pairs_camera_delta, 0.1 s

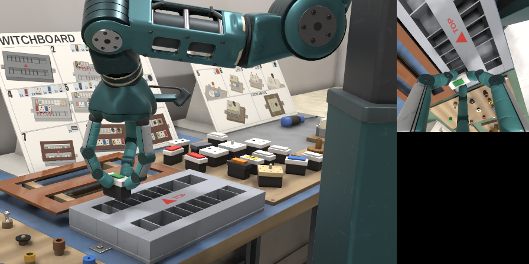R -115 67 826, -5 97 24, -16 23 -96, 22, tips 0 -20 152, 16 9 151, -17 10 152. Base. Camera 340, 4 -97 -23

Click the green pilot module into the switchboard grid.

position x=+0 y=+8 z=+2 rotation rx=+0.9 ry=+0.4 rz=+0.8 grip=-16 thumb thumb_x=+0 thumb_y=+7 thumb_z=-3 index index_x=-7 index_y=-4 index_z=-3 middle middle_x=+10 middle_y=-8 middle_z=-5 | base forward=+0 left=+0 turn_left=+0.0
